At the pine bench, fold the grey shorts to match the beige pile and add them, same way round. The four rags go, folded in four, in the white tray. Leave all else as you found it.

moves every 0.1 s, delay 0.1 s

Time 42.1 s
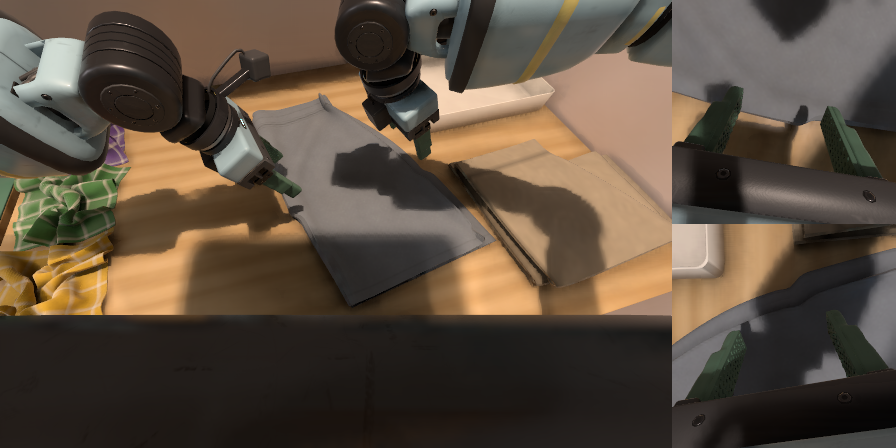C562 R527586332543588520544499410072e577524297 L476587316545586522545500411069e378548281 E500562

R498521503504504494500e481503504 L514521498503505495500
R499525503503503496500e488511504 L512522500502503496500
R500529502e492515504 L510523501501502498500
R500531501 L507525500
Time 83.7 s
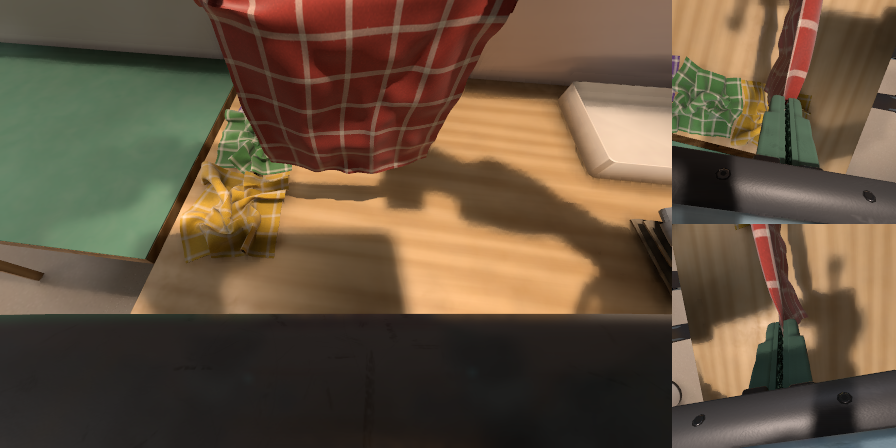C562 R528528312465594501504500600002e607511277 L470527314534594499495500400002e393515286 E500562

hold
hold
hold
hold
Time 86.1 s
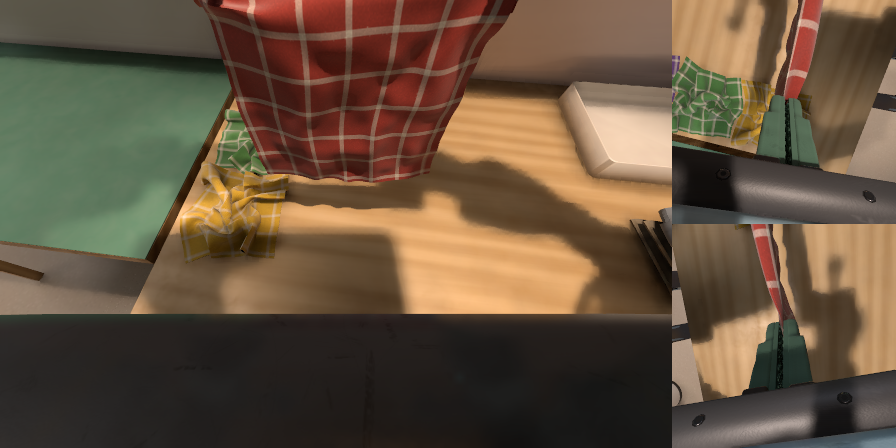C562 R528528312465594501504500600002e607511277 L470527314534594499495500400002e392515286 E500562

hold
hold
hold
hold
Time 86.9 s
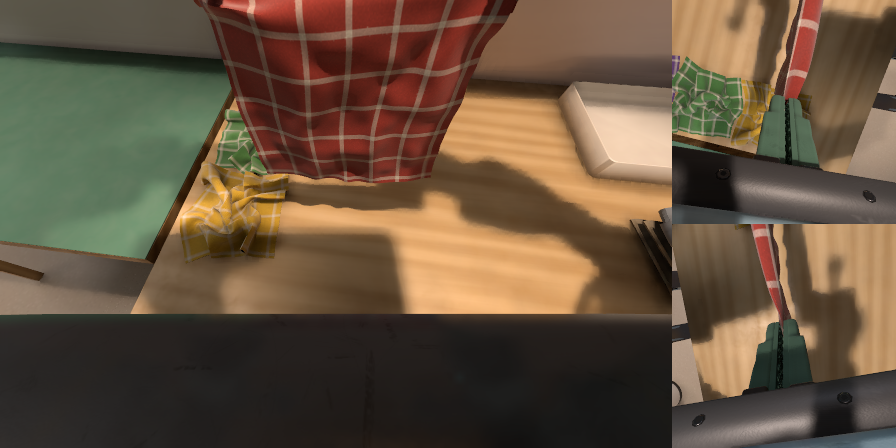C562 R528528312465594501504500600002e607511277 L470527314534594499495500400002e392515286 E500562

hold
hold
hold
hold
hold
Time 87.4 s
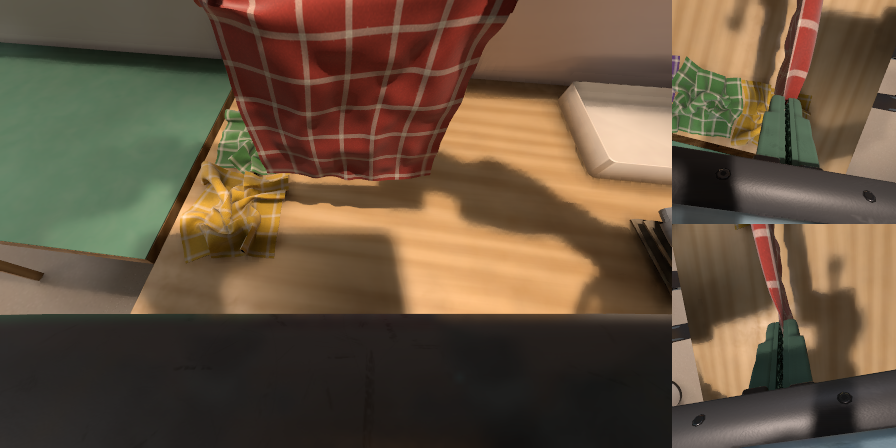C562 R528528312465594501504500600002e607511277 L470527314534594499495500400002e392515286 E500562

hold
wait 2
B500497498
B501492495
B503486492
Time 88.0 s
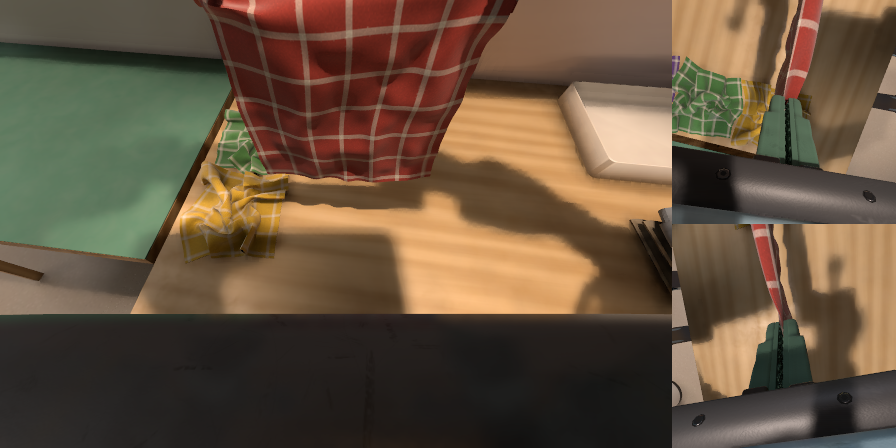C562 R528528312465594501504500600002e609511277 L470527314535594499495500400002e394515287 E500562

B504480489
B505474486
B505470483
B505467481
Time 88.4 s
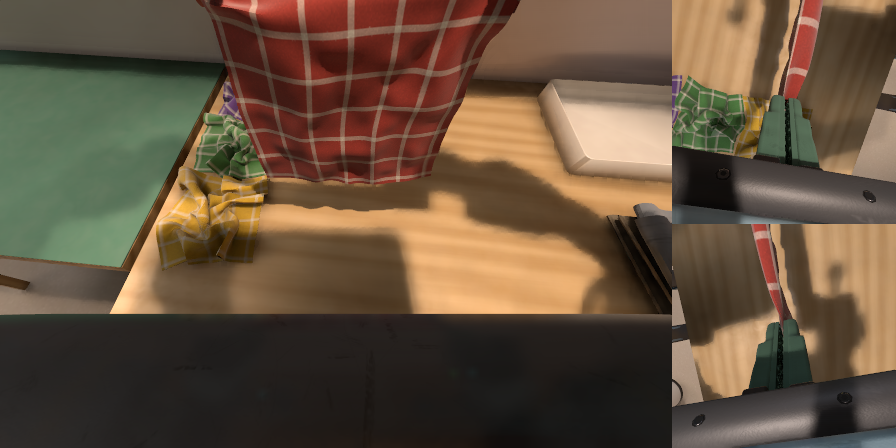C562 R528528312465594501504500600002e610511277 L470527314534594499495500400002e395515287 E500562

B506465480
B506465480
B506466480
B505468481
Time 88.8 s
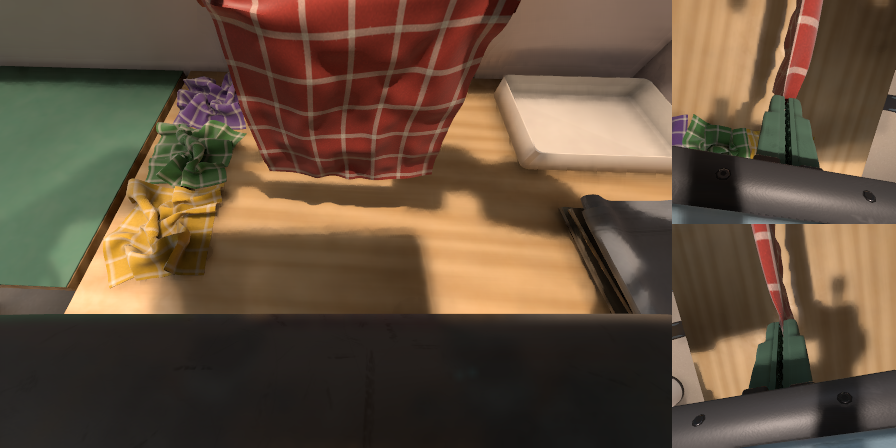C562 R528528312465594501504500600002e609511277 L470527314534594499495500400002e395515287 E500562

B505471483
B504475485
B504480488
B503485492
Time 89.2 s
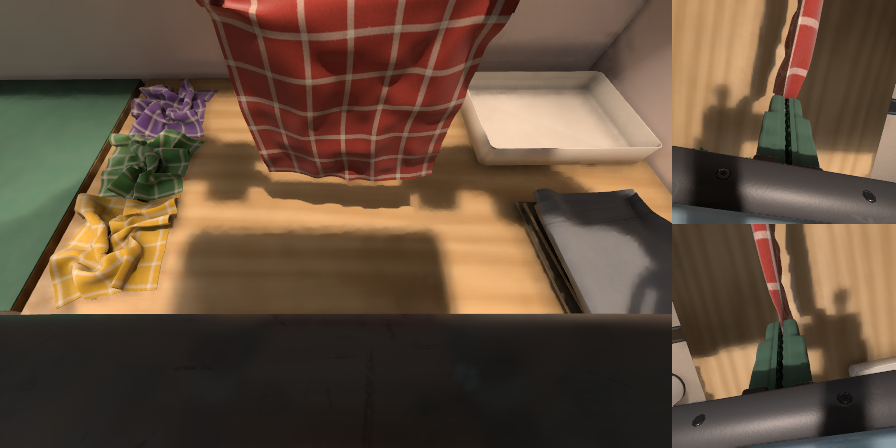C562 R528528312465594501504500600002e608511277 L470527314534594499495500400002e393515287 E500562

B501492496
hold
hold
hold
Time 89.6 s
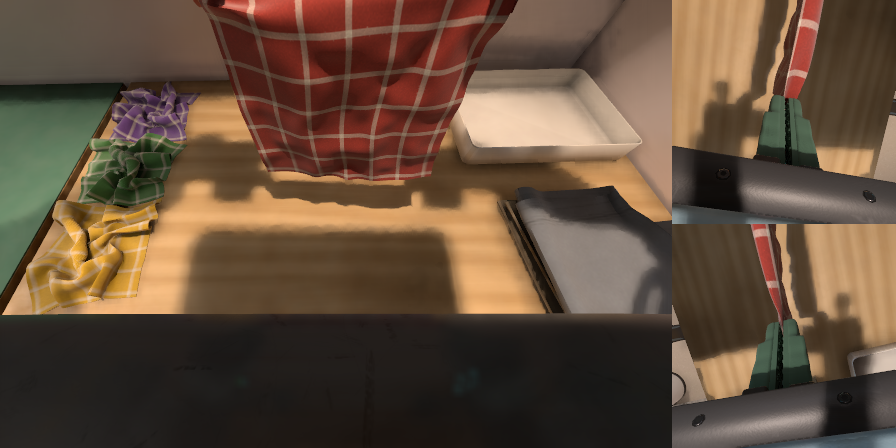C562 R528528312465594501504500600002e607511277 L470527314534594499495500400002e392515286 E500562

hold
hold
hold
hold
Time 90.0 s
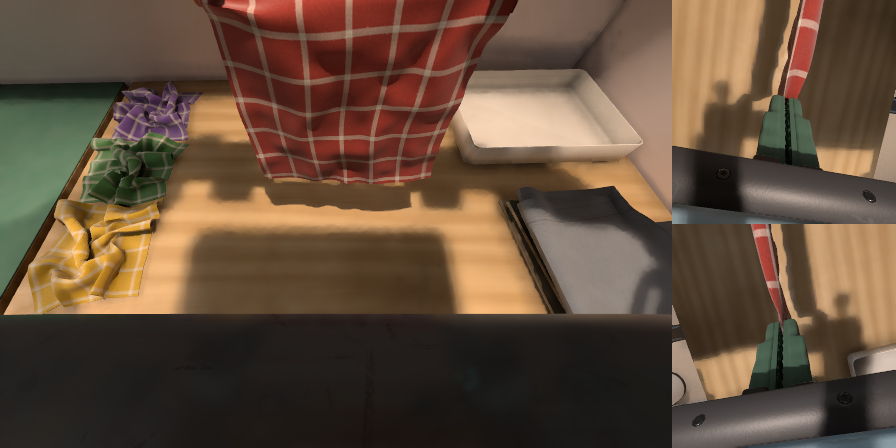C562 R528528312465594501504500600002e607511277 L470527314534594499495500400002e392515286 E500562

R500500500500500500500 L500500500500500500500
hold
hold
hold
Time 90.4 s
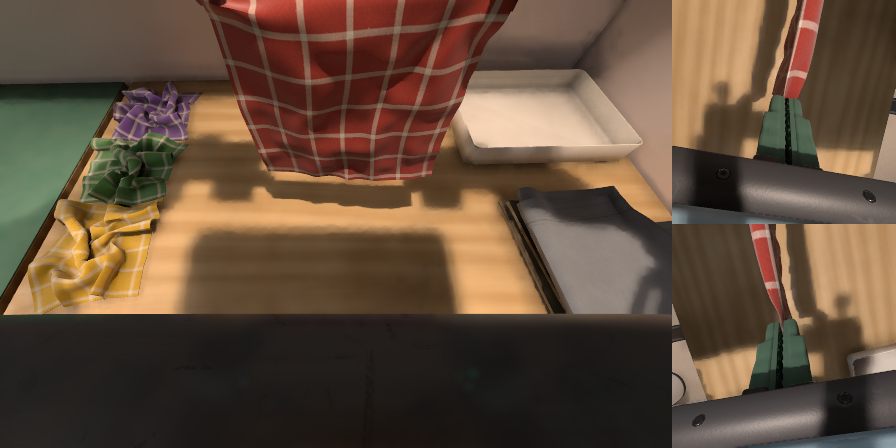C562 R528528312465594501504500600002e607511277 L471527314535594499495500400002e393515286 E500562

hold
hold
hold
hold
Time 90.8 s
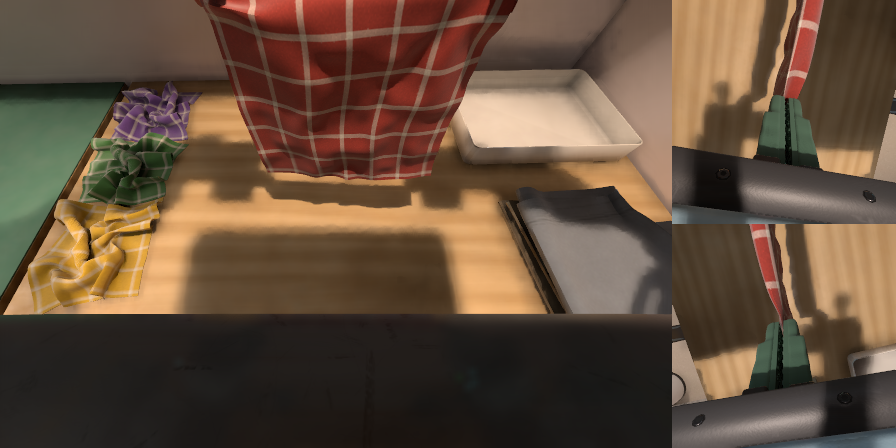C562 R528528312465594501504500600002e607511277 L470527314535594499495500400002e393515286 E500562

hold
hold
hold
hold
hold
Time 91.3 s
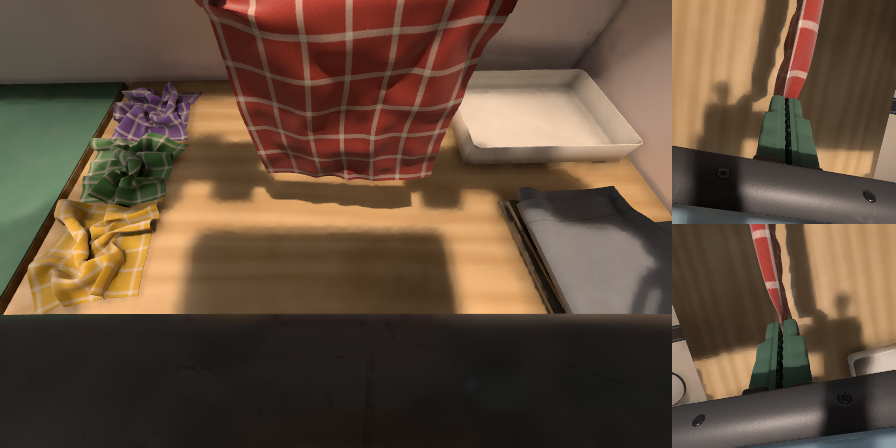C562 R528528312465594501504500600002e607511277 L470527314535594499495500400002e393515286 E500562

hold
R500500502 L499500502
R499500512503500500500 L497501512503500500500
R497501523505500499500 L495502523506499500500
R496503530506499499500 L495504529507499500500
R497504531507499499500 L495505530507499501500
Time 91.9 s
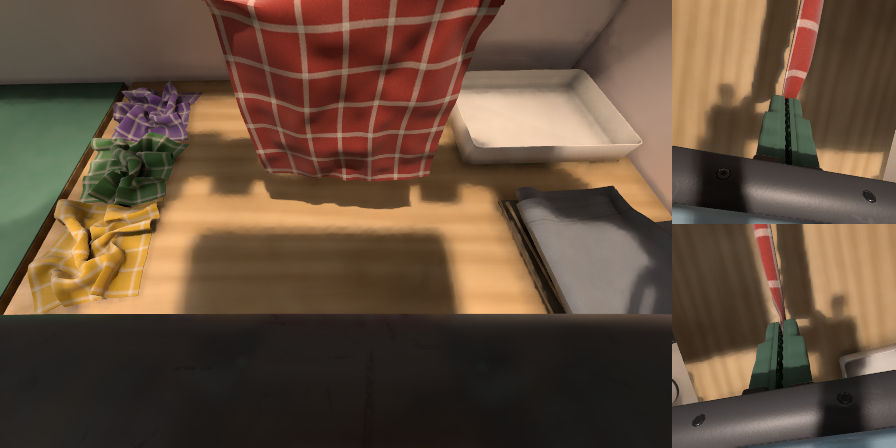C562 R527528317465594504504497600002e605511279 L469527319535594503496504400002e393516287 E500562

R498505530508500500500e493502506 L495506529508499501500
R498507529508500500500e495501504 L496507528508499500500
R498508529508500499500 L496509528508498500500
R498509530508500499500 L496511529509498500500
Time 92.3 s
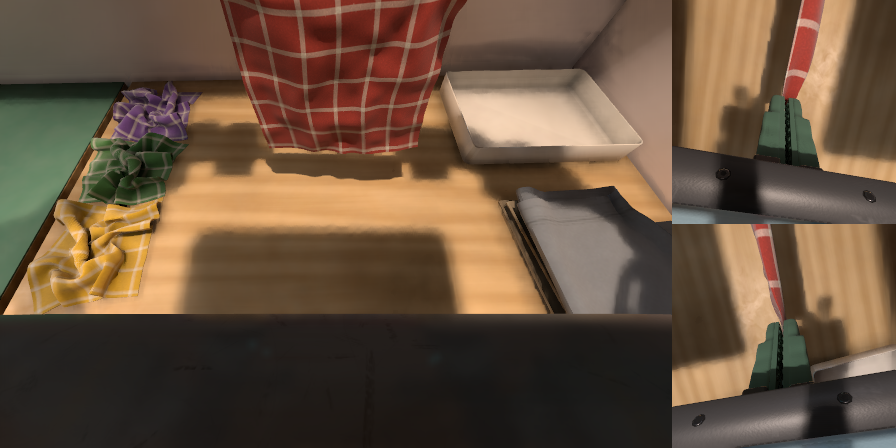C562 R525531329465593513502487599002e602512282 L468530331535593513497514401002e394518288 E500562

R498511529509499499500 L496513528509499500500e497505500
R499512528509499499500 L497513527509499500500
R500513527508500500500 L499514525507499500500
R501514527507500500500 L499516524506499500500
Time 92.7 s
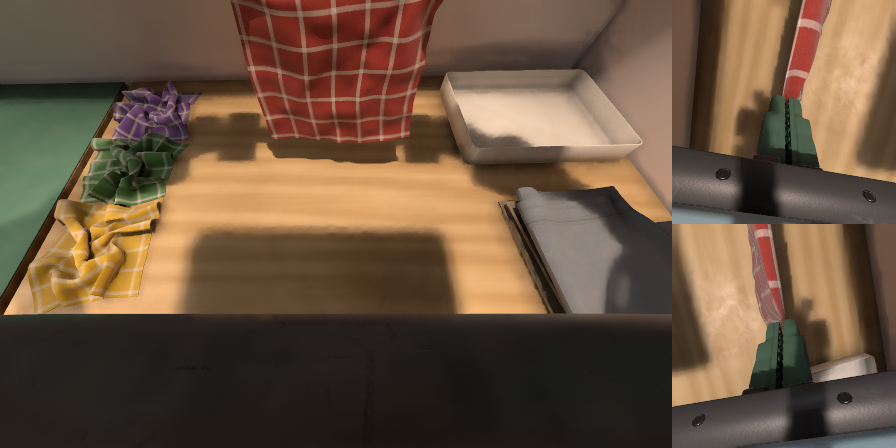C562 R524536343466591525500474596002e599516285 L467536344535590526499528404002e393522289 E500562

R502517525505500500500 L500518523
R501519521504501500500e498507504 L499521519503500501500
R501523516503501500500 L499524512503500501500
R501524510 L499525504
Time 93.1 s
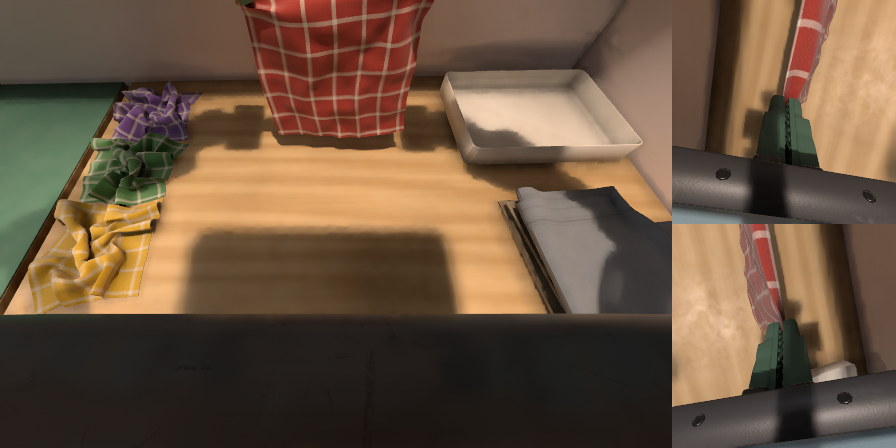C562 R524544352465589531501468595002e599520287 L467544353535589530499532405002e394527290 E500562

R501526500501500499500 L499525496
R501525492 L499524489
R501524486500500500500 L499523484499500500500
R501522482499500500500 L499521481e488507494
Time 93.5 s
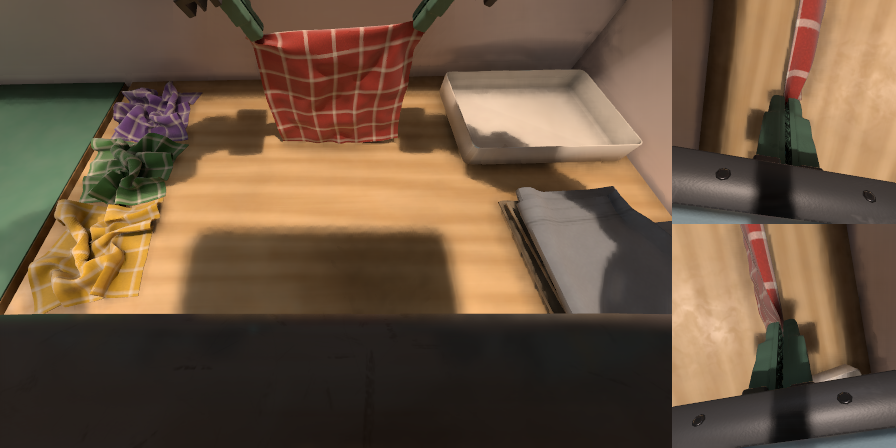C562 R524553351466589531500467594002e601524287 L467553351534589531500533406002e391531289 E500562

R501521480e513505493 L499519479e486505493
R501519479499501499500 L499517478499500500500
R501517478 L499517478
R502518477498500500500 L499518477
